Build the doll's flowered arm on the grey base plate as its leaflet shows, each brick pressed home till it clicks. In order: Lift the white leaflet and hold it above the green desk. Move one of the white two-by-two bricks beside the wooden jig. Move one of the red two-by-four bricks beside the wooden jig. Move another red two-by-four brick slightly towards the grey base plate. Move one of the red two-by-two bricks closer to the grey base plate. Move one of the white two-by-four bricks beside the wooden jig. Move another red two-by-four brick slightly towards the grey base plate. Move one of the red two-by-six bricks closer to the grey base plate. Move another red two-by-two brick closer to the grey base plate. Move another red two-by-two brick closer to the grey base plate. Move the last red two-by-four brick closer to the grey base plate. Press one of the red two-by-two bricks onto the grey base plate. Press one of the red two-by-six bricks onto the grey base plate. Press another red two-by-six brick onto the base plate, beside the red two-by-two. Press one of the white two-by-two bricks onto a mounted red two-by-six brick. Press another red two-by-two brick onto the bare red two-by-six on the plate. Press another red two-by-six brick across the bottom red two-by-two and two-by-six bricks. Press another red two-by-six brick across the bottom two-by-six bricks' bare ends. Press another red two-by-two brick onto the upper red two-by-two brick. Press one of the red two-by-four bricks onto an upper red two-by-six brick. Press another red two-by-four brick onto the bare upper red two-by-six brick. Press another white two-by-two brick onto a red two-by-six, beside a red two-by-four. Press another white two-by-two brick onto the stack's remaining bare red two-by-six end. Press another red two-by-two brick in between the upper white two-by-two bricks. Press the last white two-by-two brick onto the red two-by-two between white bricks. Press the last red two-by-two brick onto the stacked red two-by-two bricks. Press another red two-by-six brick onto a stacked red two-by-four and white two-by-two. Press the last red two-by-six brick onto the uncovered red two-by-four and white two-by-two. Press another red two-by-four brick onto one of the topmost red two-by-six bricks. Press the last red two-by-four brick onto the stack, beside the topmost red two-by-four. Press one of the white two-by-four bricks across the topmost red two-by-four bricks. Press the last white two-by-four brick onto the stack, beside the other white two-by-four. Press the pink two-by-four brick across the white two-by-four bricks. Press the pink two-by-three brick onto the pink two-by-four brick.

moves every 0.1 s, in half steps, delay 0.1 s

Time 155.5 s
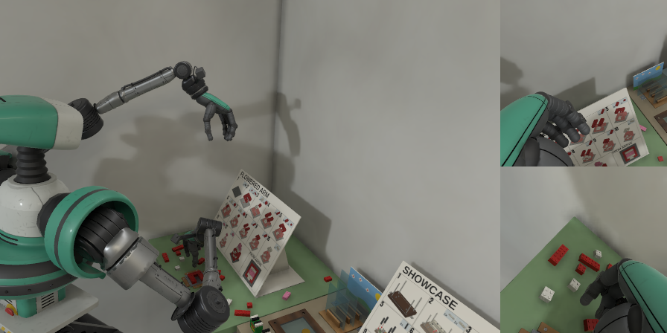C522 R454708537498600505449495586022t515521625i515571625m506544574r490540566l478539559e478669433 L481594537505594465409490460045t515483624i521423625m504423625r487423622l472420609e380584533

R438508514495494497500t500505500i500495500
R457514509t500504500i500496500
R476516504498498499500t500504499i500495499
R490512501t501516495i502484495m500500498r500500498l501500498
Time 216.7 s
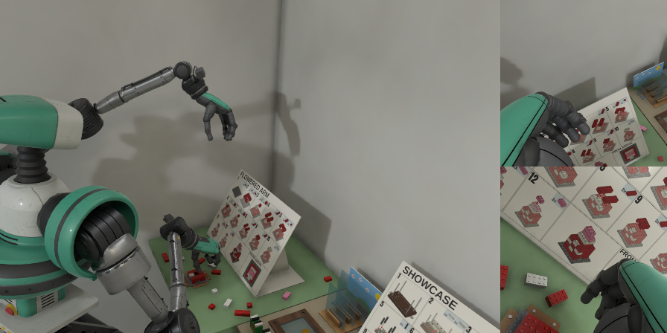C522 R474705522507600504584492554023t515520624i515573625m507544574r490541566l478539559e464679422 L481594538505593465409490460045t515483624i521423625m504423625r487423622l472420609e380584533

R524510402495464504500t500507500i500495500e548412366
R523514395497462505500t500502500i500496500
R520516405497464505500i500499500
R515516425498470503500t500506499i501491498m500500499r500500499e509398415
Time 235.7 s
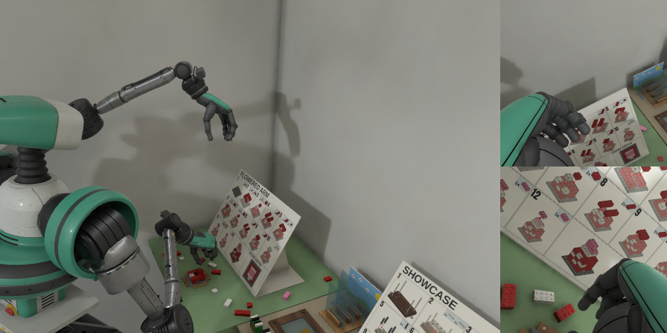C522 R471704531512599507587486547014t515527624i515567626m506544572r490541564l478539559e457684435 L481595537505594465409490460045t515483624i521423625m504423625r487423622l472420609e380584533

Rm500500502r500499501
R501502498r500499501
R498512499
R497522498501500498500e501498491
R497528498e502498489
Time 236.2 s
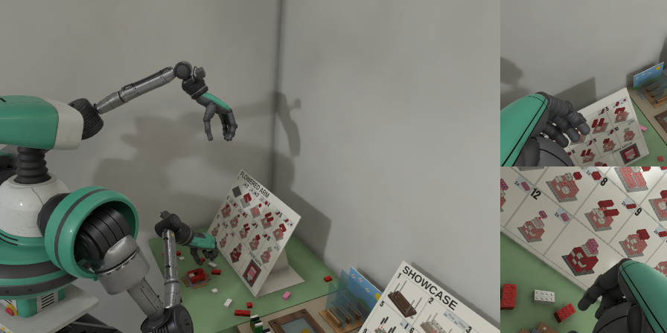C522 R471706530513599507587486546014t515527624i515567626m506544574r490540566l478539559e457684434 L481595537505594465409490460045t515483624i521423625m504423625r487423622l472420609e380584533

R499528497
R501526498
R503526499
R504528498t500498501
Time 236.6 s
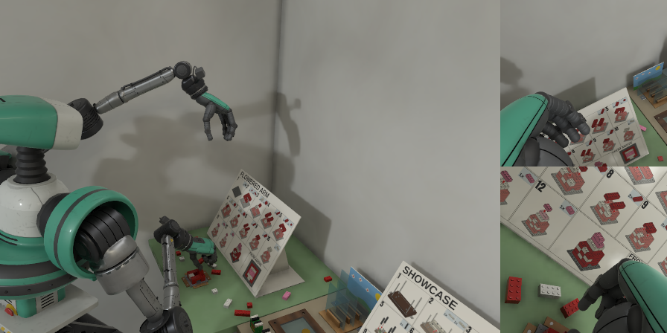C522 R471709530513599508587484546012t515529623i515567626m506544574r490540566l478539559e457684432 L480594537505594465409490460045t515483624i521423625m504423625r487423622l472420609e380584533

R504524498t500497502
R503506499t500496502
R503488502t500494502
R505488503t499494502
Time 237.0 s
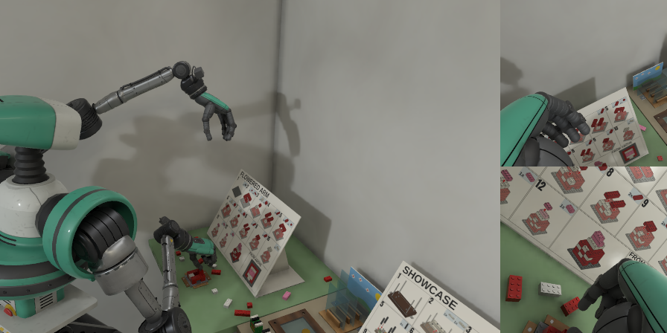C522 R471709530513599507587485546011t516529624i515567626m506544574r490540566l478539559e457684433 L481595537505594465409490460045t515483624i521423625m504423625r487423622l472420609e380584533

R508494502t499497501
R507514500t500501500
R505528499t500502499
R504528498
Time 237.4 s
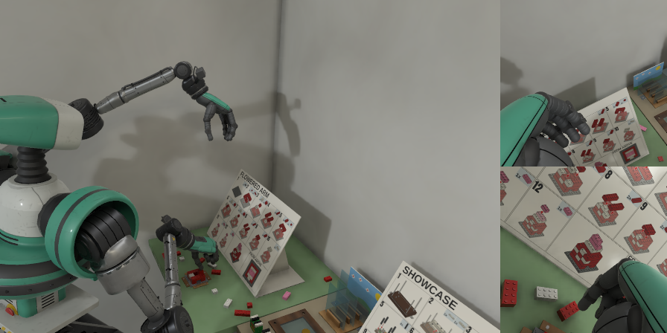C522 R472708531513599508587485547016t515525625i515567626m506544574r490540566l478539559e457684433 L481594537505594465409490460045t515483624i521423625m504423625r487423622l472420609e380584533

R504524500t501502499
R503506502t500501500
R502490501
R497488501
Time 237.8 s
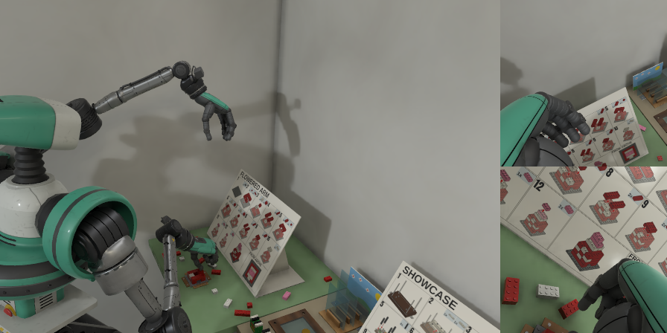C522 R472709530512599507587486547014t515526624i515567626m506544574r490540566l478539559e457684433 L481595537505594465409490460045t515483624i521423625m504423625r487423622l472420609e380584533

R490496497
R491516495
R499530497
R503526499e503498495
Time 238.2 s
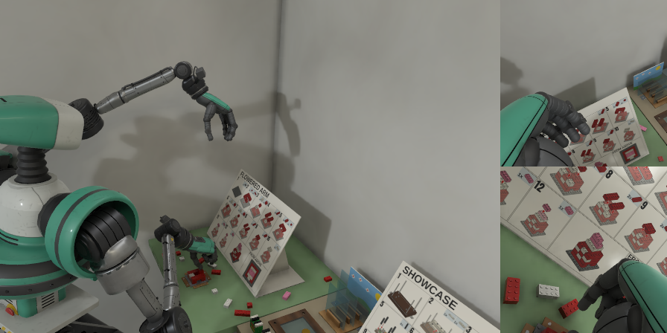C522 R471709530513599508587484547012t515529624i515567626m506544574r490540566l478539559e456684432 L481594537505594465409490460045t515483624i521423625m504423625r487423622l472420609e380584533

R503522499t500497501
R504504500
R502486501t500495502
R501472503498500499500t500495502
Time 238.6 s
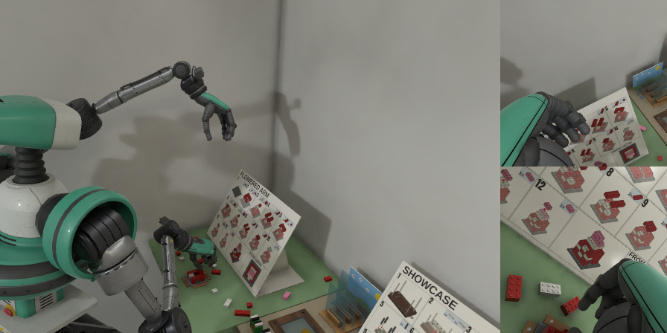C522 R471709530513599507587485546012t515529624i515567626m506544574r490540566l478539559e457684433 L481595537505594465409490460045t515483624i521423625m504423625r487423622l472420609e380584533

R501468503
R500478500500500500500t500501500
Rt500502499
R502498501
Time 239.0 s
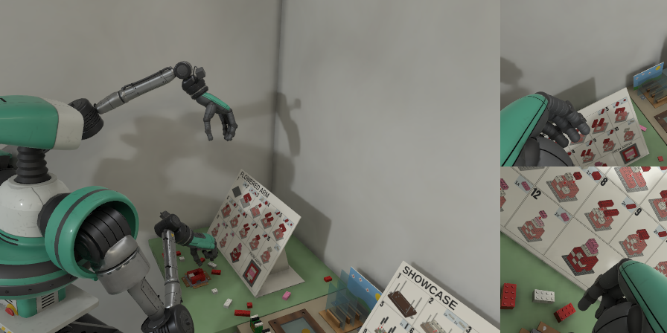C522 R471704530513599507587485547015t515525625i515567626m506544574r490540566l478539559e458684434 L481594537505594465409490460045t515483624i521423625m504423625r487423622l472420609e380584533

hold
hold
hold
R494500513499490502500t500494500i500505500
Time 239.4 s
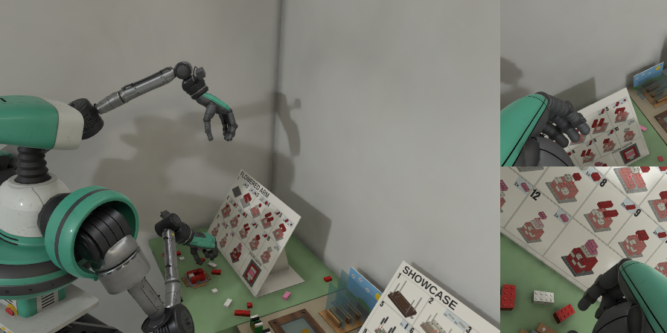C522 R471704531513599507587486547014t515527624i515567626m506544574r490540566l478539559e458684435 L481595538505593465409490460045t515483624i521423625m504423625r487423622l472420609e380584533

R489500531496478502500
R482508550494464506500
R477518561492456509500i500502500
R475522564492452509500
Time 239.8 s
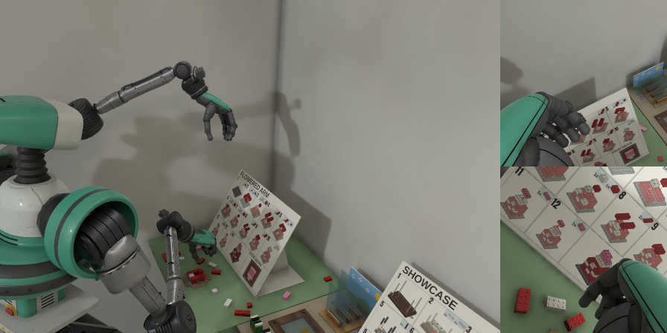C522 R468705538508600505577490563022t515521624i515572626m506544574r490540566l478539559e460683440 L481594537505594465409490460045t515483624i521423625m504423625r487423622l472420609e380584533

R477522561493454508500
R484522546496464507500
R490520529497474505500
R494512513
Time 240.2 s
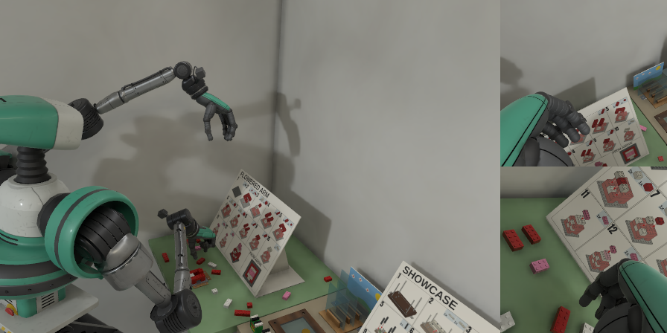C522 R464710549502600501556498583022t515521624i515573626m506544574r490540566l478539559e461681446 L481595538505594465409490460045t515483624i521423625m504423625r487423622l472420609e380584533

R497502505502496501500
hold
hold
R501512498
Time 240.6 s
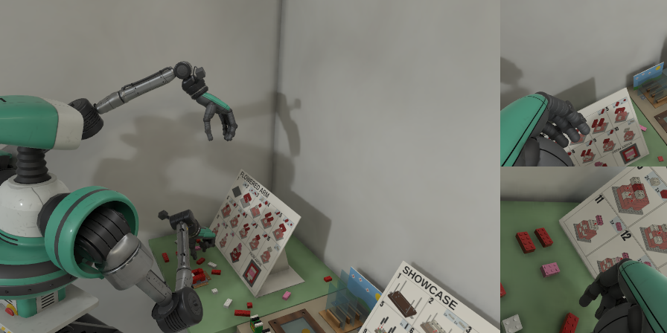C522 R464711550501600501553499585022t515521624i515573626m506544574r490540566l478539559e461681446 L481595537505594465409490460045t515483624i521423625m504423625r487423622l472420609e380584533

R502524497499498502500e505498491
R502530497
R503526499500500500500
R500518500
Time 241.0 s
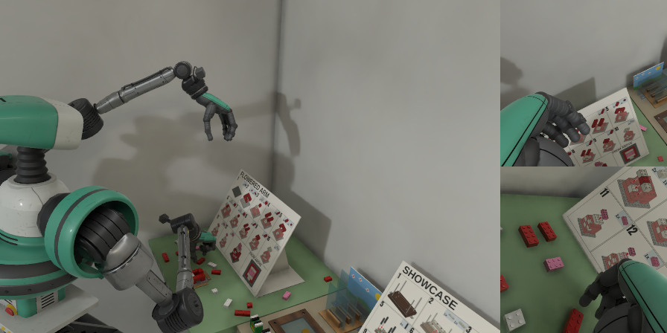C522 R464716550500600500553500585022t515521624i515573626m506544574r490540566l478539559e462681445 L481595537505594465409490460045t515483624i521423625m504423625r487423622l472420609e380584533

R499510502
hold
hold
hold
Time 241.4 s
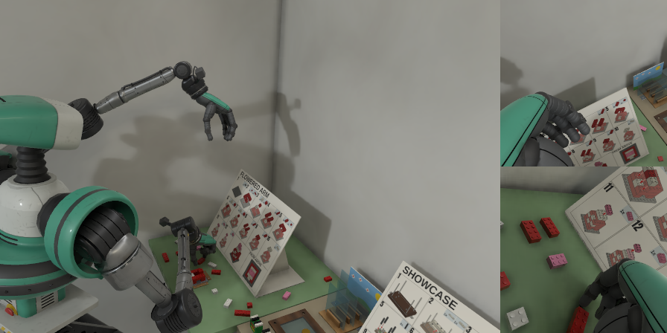C522 R464718550500600501553499585023t515521624i515573626m506544574r490540566l478539559e461681445 L481595537505594465409490460045t515483624i521423625m504423625r487423622l472420609e380584533

Rt500503500i500496500
Rt500505500i500494500
hold
Rt500505500i499494500
Rt500505500i500494500
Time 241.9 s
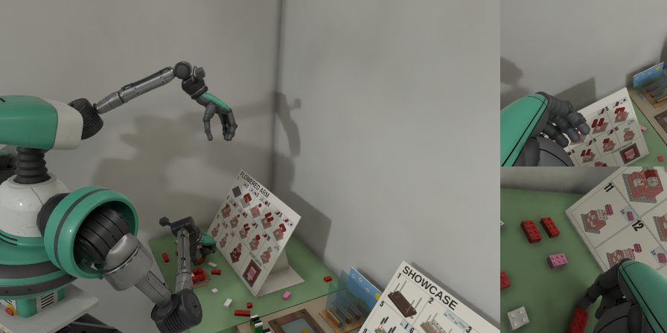C522 R464718550500600501553499585018t515523625i515568626m506544574r490540566l478539559e461681445 L481594537505594465409490460045t515483624i521423625m504423625r487423622l472420609e380584533

Rt501504499i501496499
Rt501509498i501492497m500500497r500501498l501500498
Rt501513497i501489496r500500497
Ri501490497m500500497r500500497l501500497
